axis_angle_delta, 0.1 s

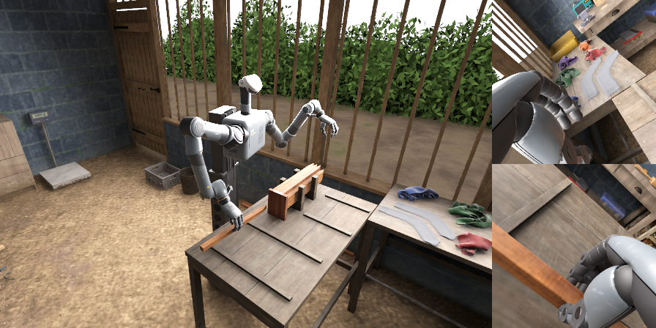R 215 -424 883, -1 0 -100, 98 -22 -1, 19, tips 17 29 123, 25 65 124, 6 64 124, -14 63 122. L 478 377 1169, 19 -4 -98, -96 18 -20, 32, tips 17 -23 123, 26 -71 125, 6 -71 124, -15 -72 121. Base. Camera 804 -1440 1815, -41 80 -44, 89 46 0

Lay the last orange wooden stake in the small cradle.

right position: 5.2 -1.2 1.6; rotation: 0.90 -0.40 0.19 0.2; gripper: 0.4; thumb: 0.4 3.4 -1.4; index: -0.2 -2.0 -0.7; middle: 0.0 -1.0 -0.4; ring: 0.0 -0.5 -0.2
left position: 0.1 0.0 0.0; gripper: 3.2; thumb: 0.0 0.0 0.0; index: 0.0 0.0 0.0; middle: 0.0 0.0 0.0; ring: 0.0 0.0 0.0
base: 0.0 0.0 0.0
